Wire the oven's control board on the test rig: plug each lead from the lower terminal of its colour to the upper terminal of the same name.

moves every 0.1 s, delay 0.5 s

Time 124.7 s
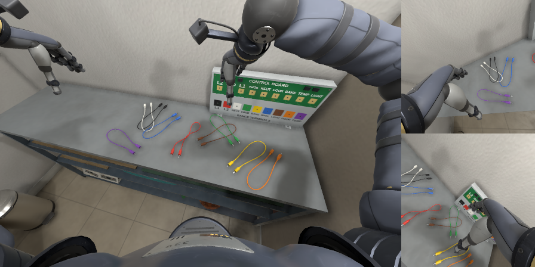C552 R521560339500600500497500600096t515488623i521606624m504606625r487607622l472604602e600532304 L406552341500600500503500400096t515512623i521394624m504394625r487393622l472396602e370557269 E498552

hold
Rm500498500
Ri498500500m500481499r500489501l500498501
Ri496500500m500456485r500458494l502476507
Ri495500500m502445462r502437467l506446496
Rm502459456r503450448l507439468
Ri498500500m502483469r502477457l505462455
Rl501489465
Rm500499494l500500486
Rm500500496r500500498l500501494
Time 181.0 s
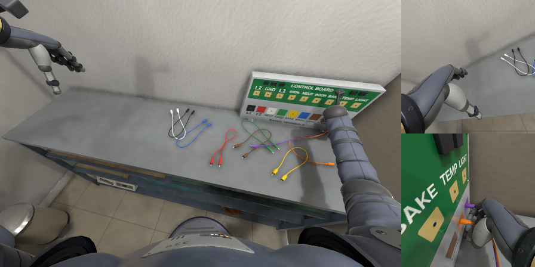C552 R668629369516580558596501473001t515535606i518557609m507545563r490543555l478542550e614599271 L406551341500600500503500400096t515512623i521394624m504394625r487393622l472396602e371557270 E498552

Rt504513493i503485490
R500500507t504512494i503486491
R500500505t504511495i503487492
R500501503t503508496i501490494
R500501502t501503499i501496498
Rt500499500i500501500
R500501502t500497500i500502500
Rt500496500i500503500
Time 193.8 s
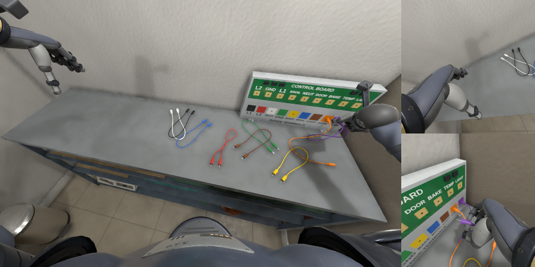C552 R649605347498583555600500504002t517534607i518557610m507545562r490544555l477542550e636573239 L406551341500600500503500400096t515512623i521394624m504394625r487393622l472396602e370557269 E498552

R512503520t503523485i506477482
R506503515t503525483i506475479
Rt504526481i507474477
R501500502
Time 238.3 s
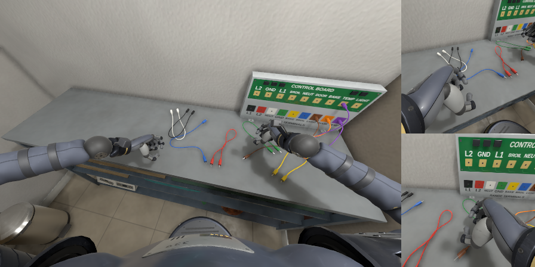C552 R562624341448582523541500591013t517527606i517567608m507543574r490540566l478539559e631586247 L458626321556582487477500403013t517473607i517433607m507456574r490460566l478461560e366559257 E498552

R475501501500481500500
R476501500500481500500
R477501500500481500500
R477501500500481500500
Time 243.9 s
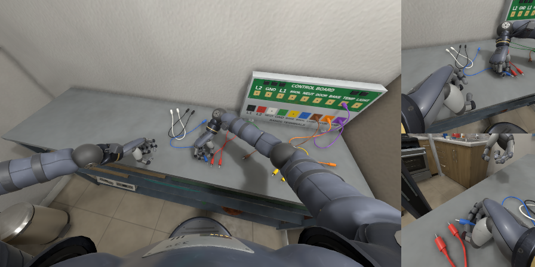C552 R506648325515582445403500474002t518533607i519558609m507543574r490540566l479539559e571599301 L453626318557582491485500401013t517473607i517433607m507456574r490460566l478461560e364558250 E498552

R500501500500500500500m500500497r500500497l500500498
Rm500500497r500500497l500500498
hold
Rt500511495i501489494m500500497r500501498l500501498
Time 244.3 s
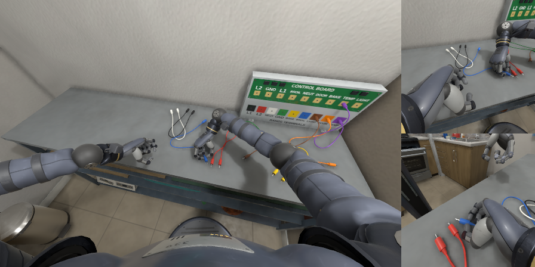C552 R506648325515582445403500474001t518533606i519557608m507543571r490540564l479539557e571599301 L453626318557582491485500401013t517473607i517433607m507456574r490460566l478461560e364558250 E498552

R501499500t502520488i504481487m500501498
R501496501t504529479i507474478
R500492501t503528480i506474479m500501499r499501499l500501499
R500489500t502524484i505477483m500501498r499501498l500501498
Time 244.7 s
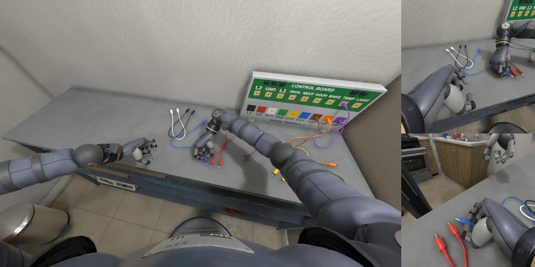C552 R506648325515582445403500474001t518534606i519557608m507543567r490540560l479540554e571599301 L453626318557582491485500401013t517473607i517433607m507456574r490460566l478461560e364558250 E498552

R500486499t502520487i505480486m500500497r500501497
R500483500t501515491i503483489m500501497l500501498
R500484500t501514491i503485490m500501499r500501499l500500499
R500488500r499502500
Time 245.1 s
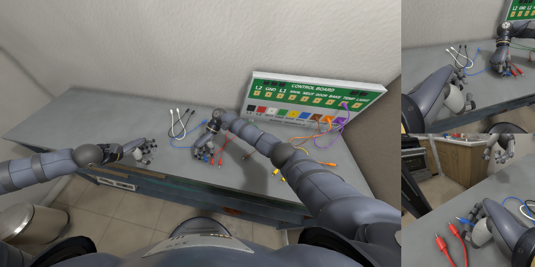C552 R506648325515582445403500474001t519534606i518557608m507544564r490541558l479541552e571599301 L453626318557582491485500401013t517473607i517433607m507456574r490460566l478461560e364558250 E498552

R500493500
R500497500
R500499500
hold
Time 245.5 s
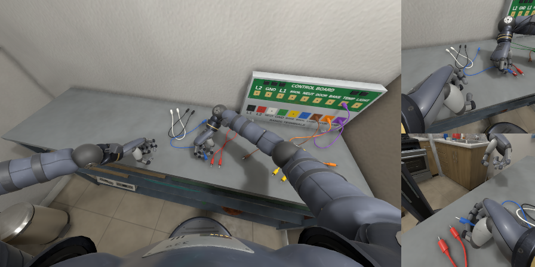C552 R506643325515582445403500474001t518535607i518557609m507545562r490542556l478542550e573597302 L453626318557582491485500401013t517473607i517433607m507456574r490460566l478461560e364558250 E498552

hold
hold
R502493500
R504485500
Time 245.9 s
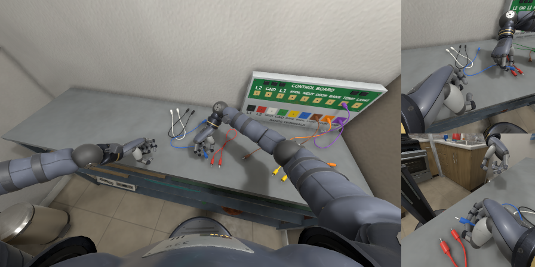C552 R506639325515582445403500474002t518535607i519557609m507546562r489544555l478542550e573597302 L453626318557582491485500401013t517473607i517433607m507456574r490460566l478461560e364558250 E498552

R508477502500501500500
R513472503500504500500
R518468504500509500500
R522467504500514500500e533490494
R522470504500517500500t501517490i503482488m500499501l500500501e536491490
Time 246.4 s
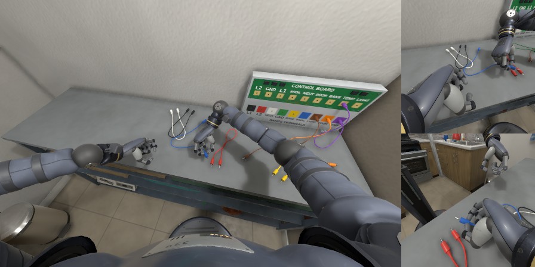C552 R507637325515582445403500474002t518535607i519557609m507546562r489544556l478542550e574596302 L453626318557582491485500401013t517473607i517433607m507456574r490460566l478461560e364558250 E498552

R520474504500518500500t502520487i504480485e534493487
R519479503499519500500t503523485i505477482
R519480503500519500500t503525482i506475480
R519481503500519500500t502522486i505478484m500501499
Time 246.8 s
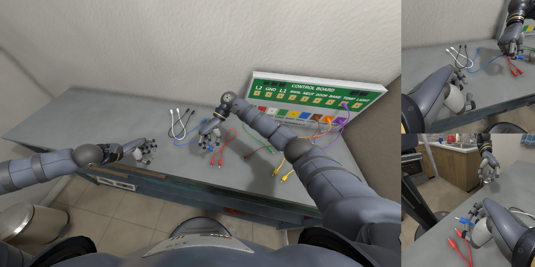C552 R513624326510582444401500483002t518535606i519557609m507546562r489544556l478542550e581593302 L453626318557582491485500401013t517473607i517433607m507456574r490460566l478461560e364558250 E498552

R520481504500519500500t501518489i504482487r500500499l500500499
R521481504500519501500t501514492i503485490
R521482503500519500500l501500500
R521482503500519500500m500500501
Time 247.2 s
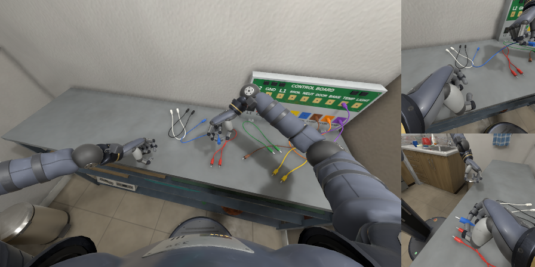C552 R521614328494582444401500511001t519535606i518557609m507545562r489544556l477542550e596590297 L453626318557582491485500401013t517473607i517433607m507456574r490460566l478461560e364558250 E498552

R522483504500519500500
R522484504500518500500
R523484504500518500500
R523485504500519500500t502518489i503482487r500500501
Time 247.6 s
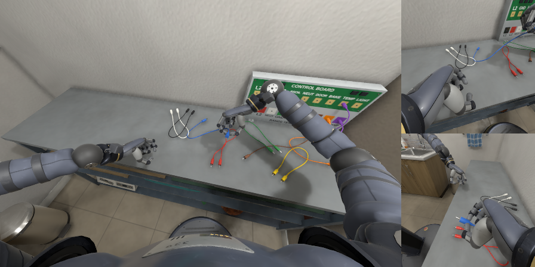C552 R528606330480583447406500535001t518535607i519557609m507546562r489544555l477542550e608587289 L453626318557582491485500401013t517473607i517433607m507456574r490460566l478461560e364558250 E498552

R524485504500519500500t502520487i504480485
R524486503500519500500t503523484i505478482
R524488504500519500500t503526482i506476480l500500501e520478474
R524489504500519500500t503525482
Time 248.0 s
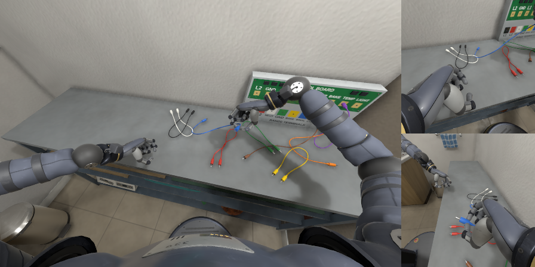C552 R537598332465583456422500562001t518535607i519557609m507546562r490544555l478542550e619583280 L453626318557582491485500401013t517473607i517433607m507456574r490460566l478461560e364558250 E498552

R525490504500519500500t503521486i505479484m500500499r500500498l500500499
R525491504500519500500t502517490i504483488m500500498r500501498
R525491505500518500500t501514492i503485490m500500499
R526493505500518500500l501500501
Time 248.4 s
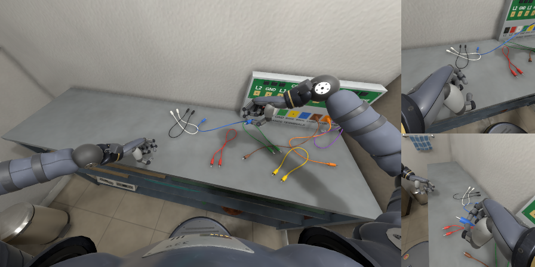C552 R547592334454583468443500582001t518535607i518557609m507546562r490543556l478542550e628576269 L453626318557582491485500401013t517473607i517433607m507456574r490460566l478461560e364558250 E498552

R526494505500519500500m500500501r500499501
R526496505500519499500
R525496504500519499500
R526498505500519500500
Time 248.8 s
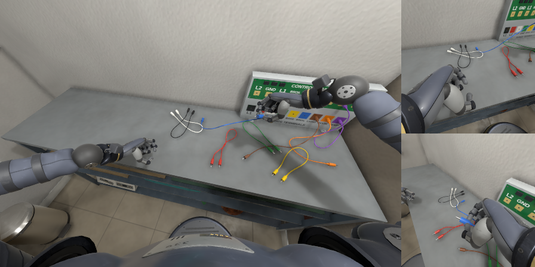C552 R558588336447583482468500595001t518535607i518557609m507546561r490544555l478542550e635566258 L453626318557582491485500401013t517473607i517433607m507456574r490460566l478461560e364558250 E498552

R526499505500519500500
R526500505500519500500
R525502505500519499500
R525503505500519499500
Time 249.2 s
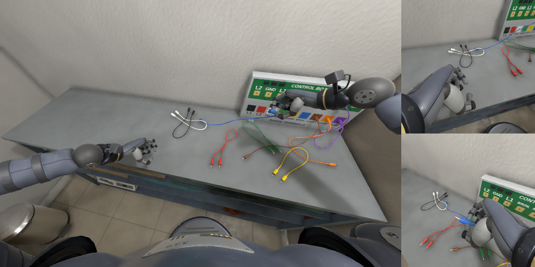C552 R569586339444583497495500600001t518535607i519557609m507546562r490543556l478542550e638557249 L453626318557582491485500401013t517473607i517433607m507456574r490460566l478461560e364558250 E498552

R525504506500519500500
R524505506500519500500
R524507506500519500500
R524508506500520500500
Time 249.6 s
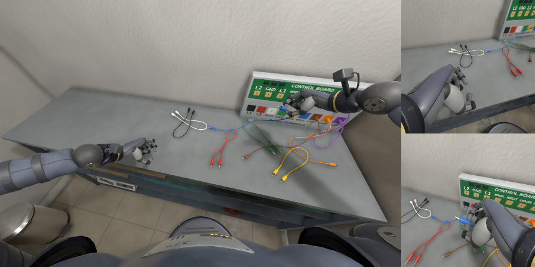C552 R580585342446583513524500597001t518535607i519557609m507546562r490543556l478542551e639548241 L453626318557582491485500401013t517473607i517433607m507456574r490460566l478461560e364558250 E498552

R523509506500520500500
R522510506500519500500t502516491i503484489
R522511506500519499500
R522511506500519499500t502515492i503485490
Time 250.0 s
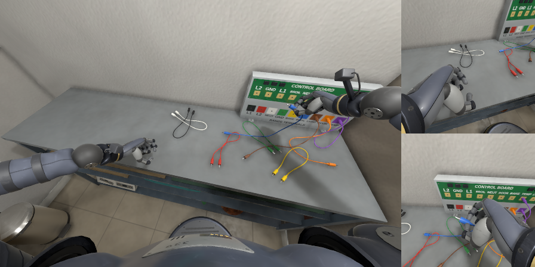C552 R591587345452583527550500587001t518535607i519557609m507546562r490543556l478542551e639544238 L453626318557582491485500401013t517473607i517433607m507456574r490460566l478461560e364558250 E498552

R521512507500519500500
R520514507500519500500
R519515506499519500500
R519515506499519500500
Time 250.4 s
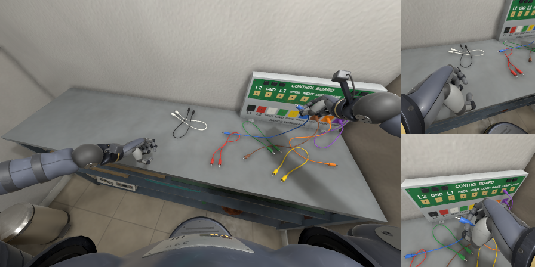C552 R601591348462583540572500569001t518535607i518557609m507546562r490543556l478542551e639545239 L453626318557582491485500401013t517473607i517433607m507456574r490460566l478461560e364558250 E498552

R519515507500519499500
R518516507500519499500
R517517507500519500500t502516490i504484489
R516518508500519500500t501515491i503485490
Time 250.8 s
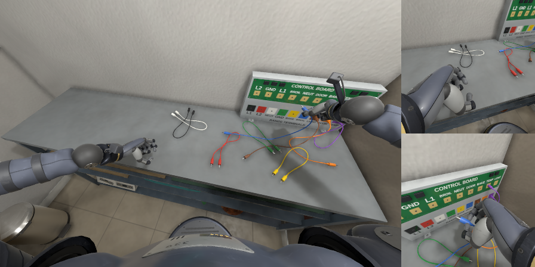C552 R610596351473583548587500549002t519534607i518557609m507546562r490543556l478542551e639552244 L453626318557582491485500401013t517473607i517433607m507456574r490460566l478461560e364558250 E498552

R516519508500519500500
R518521509500519500500t502518490i504483488
R519524510500519500500t501515492i502485490e487521522
R520529512499516499500
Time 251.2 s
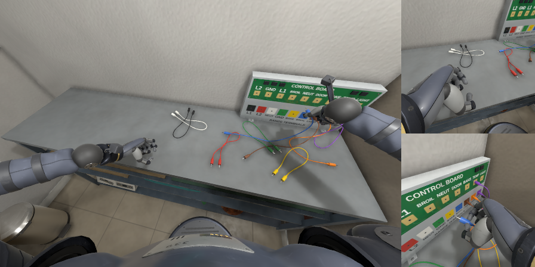C552 R619603354487584553597500523002t519534607i518557609m507546562r490543556l478542551e637562251 L453626318557582491485500401013t517473607i517433607m507456574r490460566l478461560e364558250 E498552

R521532514499511499500t501516491i503484489
R519531513500506500500
R515527512t502519488i503481486
R510520510t503522486i505479484
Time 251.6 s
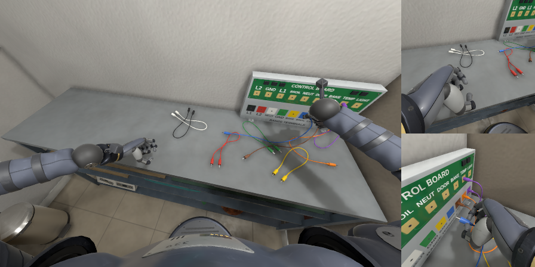C552 R627611357502584555600500495002t519534607i519557609m507546562r490543556l478542551e633573259 L453626318557582491485500401013t517473607i517433607m507456574r490460566l478461560e364558250 E498552

R505514508t503525483i505477481
R502507505i506477482
Rt502520487i505481485m500500499r500501499l500500499
Rt501516491i503484489
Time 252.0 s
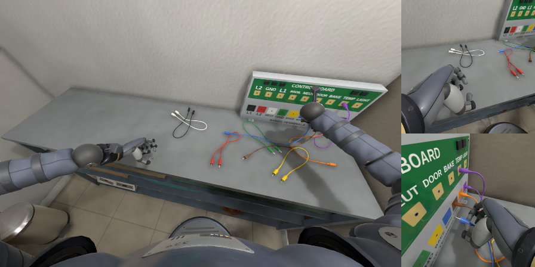C552 R636625363512584553597500477002t518534607i519557609m507546562r490543556l478542551e627581266 L453626318557582491485500401013t517473607i517433607m507456574r490460566l478461560e364558249 E498552

Rt501514492i503485490
Rm500500501l500500501
hold
hold
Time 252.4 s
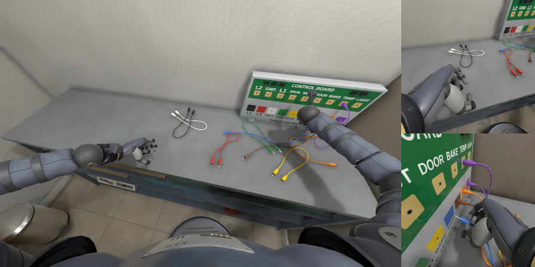C552 R639631366512584553597500477001t519535607i518557609m507546562r490543556l478542551e625584268 L453626318557582491485500401013t517473607i517433607m507456574r490460566l478461560e364558250 E498552

hold
R500500504
R500501509
R500501509
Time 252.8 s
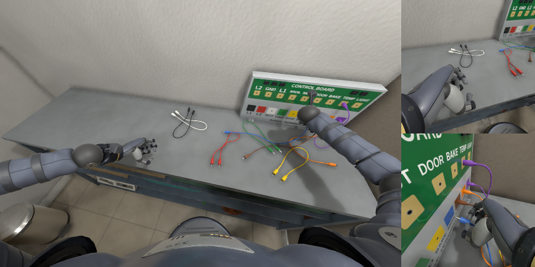C552 R639631366512584553597500477001t519534607i519557609m507546562r490544555l478542550e625584268 L453626318557582491485500401013t517473607i517433607m507456574r490460566l478461560e364558250 E498552

R501500506
R501500504
R501500503
R501499502
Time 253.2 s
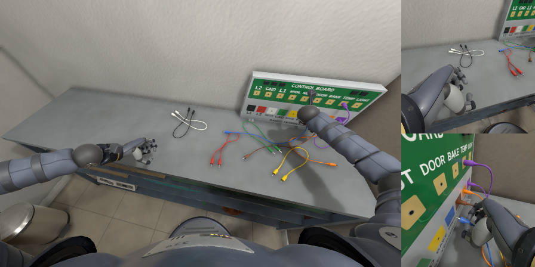C552 R639631368512584553597500477002t519534607i519557609m507546562r490544555l477542551e625584269 L453626318557582491485500401013t517473607i517433607m507456574r490460566l478461560e364558250 E498552

R500499502
Rt502516490i503484489r500499501l501500500
Rt502519488i503481486
Rt503522486i505479484
